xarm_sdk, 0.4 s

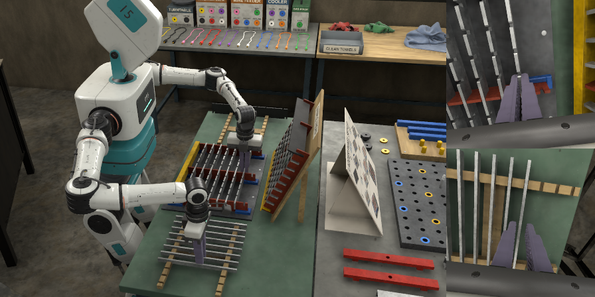R 416 -455 57, 0 0 -100, -8 -100 0, 18. L 505 21 44, -1 -1 -100, 100 -8 -1, 5. Base. Camera 643 -1403 1082, -13 83 -54, 99 14 -2
right.set_servo_cartesian([415.7, -455.3, 57.2, -180.0, 0.0, -4.8])
right.set_gripper_position(116)
left.set_servo_cartesian([505.1, 21.0, 43.9, -179.7, 0.5, 85.6])
left.set_gripper_position(31)
base.move(0.0, 0.0, 0.0)

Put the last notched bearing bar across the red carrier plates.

right.set_servo_cartesian([415.8, -455.3, 57.5, -180.0, 0.0, -4.8])
left.set_servo_cartesian([505.0, 22.0, 42.9, -179.8, 0.6, 85.6])
left.set_gripper_position(117)
base.move(0.0, 0.1, 0.0)
